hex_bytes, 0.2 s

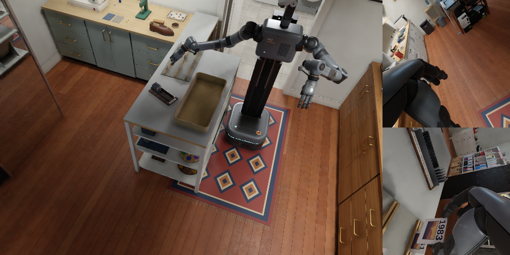R -69 1449 1791, -51 82 26, -53 -6 -85, 29, tips 16 15 124, 26 77 125, 6 44 70, -13 40 63. L 766 1202 1168, 0 100 0, 29 0 96, 96, tips 17 13 122, 29 -106 123, 6 -107 125, -18 -107 121. Base. Camera 1583, 4 79 61, 100 -6 0

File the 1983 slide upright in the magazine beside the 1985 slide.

864A3F7D587A7EF861DA5800800800800800800800800800800800800800800800800800800000800800800800800800800800800800800800800800800
